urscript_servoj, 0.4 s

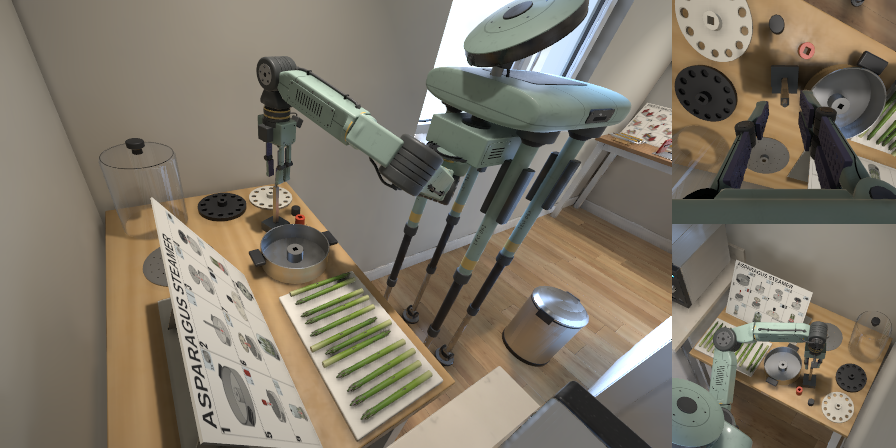R joints -33 115 74 94 -117 -102 -92, 674 -163 1033, 0 0 -100, -42 91 0, 36. Torso joints 605. Base. Camera 925 543 1423, -45 -67 -59, -87 47 12
servoj([-0.5805, 2.0122, 1.2924, 1.6490, -2.0450, -1.7846, -1.6132])
rq_move(180)
set_torso([0.605])
set_base([0.000, 0.000, 0.0000])

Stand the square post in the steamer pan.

servoj([-0.5926, 1.9693, 1.3185, 1.7032, -2.0066, -1.7453, -1.6300])
